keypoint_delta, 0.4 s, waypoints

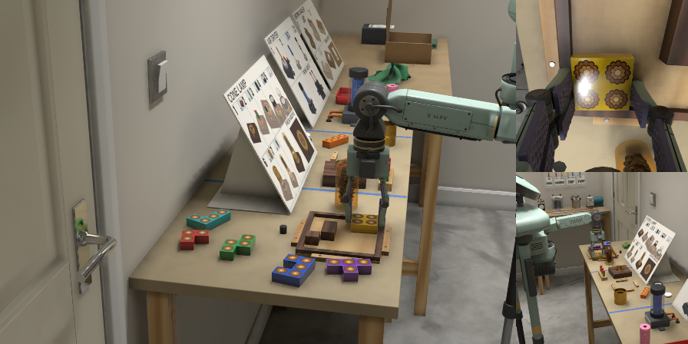R 228 646 1468, 0 100 0, -99 0 16, 54. Base. Camera 680, 0 35 94, 100 0 0

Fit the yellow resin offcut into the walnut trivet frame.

R501497502491499498511499501 B500500500
